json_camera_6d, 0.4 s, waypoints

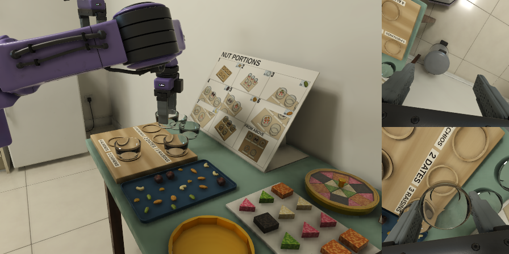R -72 -37 842, -2 91 41, 23 -39 89, 73. L -327 -300 925, -3 91 41, -73 -29 61, 94. Base. Camera 413, 3 -91 -41
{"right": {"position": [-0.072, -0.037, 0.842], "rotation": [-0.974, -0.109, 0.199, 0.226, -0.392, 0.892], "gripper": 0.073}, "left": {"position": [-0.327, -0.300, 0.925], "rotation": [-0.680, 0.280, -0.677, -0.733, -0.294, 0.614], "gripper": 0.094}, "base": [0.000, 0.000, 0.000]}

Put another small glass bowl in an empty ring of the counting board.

{"right": {"position": [-0.089, 0.008, 0.863], "rotation": [-0.974, -0.115, 0.196, 0.226, -0.390, 0.893], "gripper": 0.068}, "left": {"position": [-0.327, -0.300, 0.925], "rotation": [-0.680, 0.281, -0.677, -0.733, -0.294, 0.614], "gripper": 0.094}, "base": [0.000, 0.000, 0.000]}
